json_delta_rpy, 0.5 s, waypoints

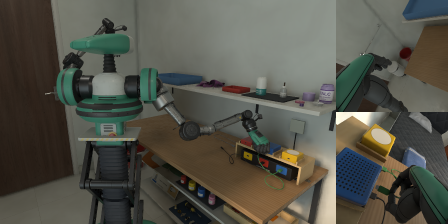R -14 -793 109, 10 -5 -99, -84 -54 -6, 0, tips 17 37 106, 19 52 108, 7 45 63, -10 43 56, -22 42 51. L 484 77 625, 0 0 -100, -100 0 0, 96, tips 15 12 123, 21 -106 124, 4 -106 125, -13 -107 122, -28 -104 102. Base. Camera -1097 -320 636, 97 2 -26, 2 -100 -1

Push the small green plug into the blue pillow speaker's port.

{"right": {"position": {"x": 1.9, "y": -2.3, "z": 0.7}, "rotation": {"roll": -0.1, "pitch": 0.0, "yaw": 0.0}, "thumb": {"thumb_x": 1.0, "thumb_y": 7.3, "thumb_z": -3.6}, "index": {"index_x": 1.0, "index_y": -6.5, "index_z": -4.1}, "middle": {"middle_x": -0.1, "middle_y": -0.6, "middle_z": 0.6}, "ring": {"ring_x": -0.1, "ring_y": -0.2, "ring_z": 0.1}, "little": {"little_x": 0.4, "little_y": -0.2, "little_z": 0.3}}, "left": {"position": {"x": -0.5, "y": 0.0, "z": 0.4}, "rotation": {"roll": -0.1, "pitch": -0.2, "yaw": 0.0}}, "base": {"forward": 0.2, "left": -0.2, "turn_left": 0.1}}
